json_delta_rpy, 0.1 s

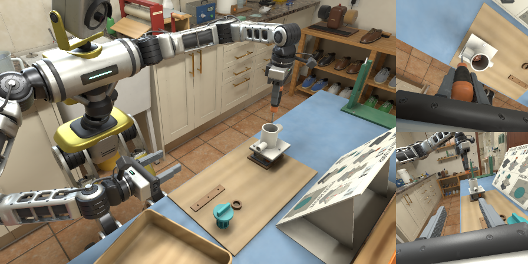R 422 -4 989, 0 100 -6, 100 0 1, 65. L 464 427 1027, 0 1 -100, 30 -95 0, 29. Base. Camera 880 -318 1494, -59 55 -60, 69 73 -1

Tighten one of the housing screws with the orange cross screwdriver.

{"left": {"position": {"x": -0.4, "y": 0.3, "z": 4.0}, "grip": 0.17}}
